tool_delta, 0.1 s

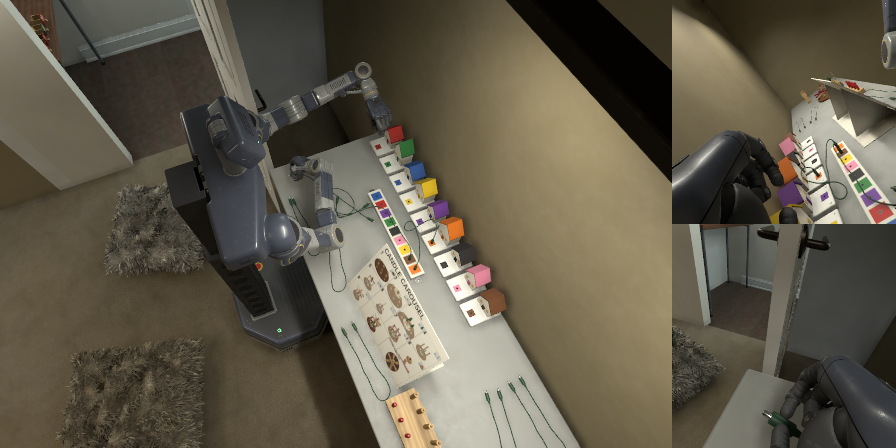R -236 1539 1005, -45 89 -10, -33 -5 94, 1, tips 19 34 107, 19 56 108, 6 45 63, -10 43 56, -22 42 51. L 126 1324 1048, 19 87 -47, -33 50 80, 12, tips 18 -28 106, 18 -65 107, 7 -44 75, -10 -41 66, -21 -39 59. Base. Camera 1607, -3 89 45, 100 3 0

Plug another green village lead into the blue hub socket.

R491508544508501497499t501507496i501493496m500500501r500500500l500500500 L500500500500500500501t500501500i500500500m500500499r500500500l500500500 B500500500
